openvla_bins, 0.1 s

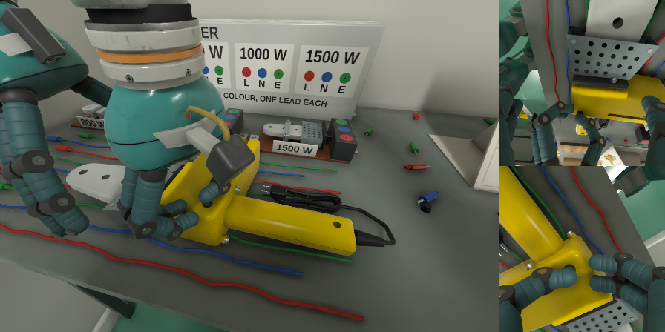R -59 50 223, 0 76 65, -71 46 -54, 11, tips 0 -13 126, 12 15 130, -12 15 130. L -142 -1 217, 41 76 51, 20 -62 76, 126, tips 0 75 145, 12 -74 147, -12 -74 147. Base. Head 14 40. Camera 250, 0 -77 -64

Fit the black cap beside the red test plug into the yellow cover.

128 128 128 128 128 128 39 128 127 129 128 128 128 128 128 128 128 128 128 128 128 128 255 128 128 128 128 128 128 128 128 128 128 128 128 128 128
